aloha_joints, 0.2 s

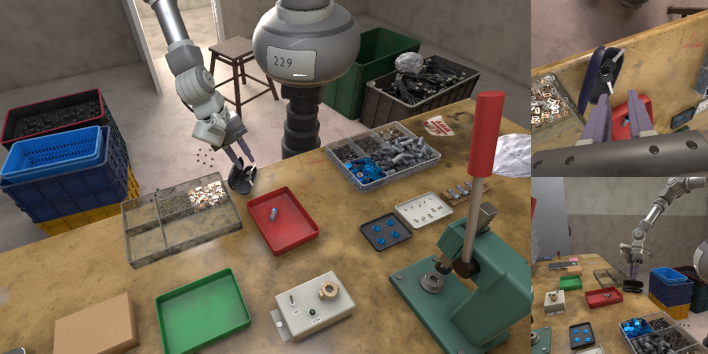R joints 50 80 40 104 -50 26 -27, 438 -32 782, -3 42 -91, -66 68 34, 25. Torso joints 225. Camera 956 259 1310, -64 -29 -71, -37 93 -5
[0.876, 1.394, 0.693, 1.821, -0.872, 0.460, -0.469, 0.27, 0.225]

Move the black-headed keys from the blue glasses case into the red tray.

[0.814, 1.460, 0.671, 1.736, -0.884, 0.449, -0.473, 0.15, 0.225]
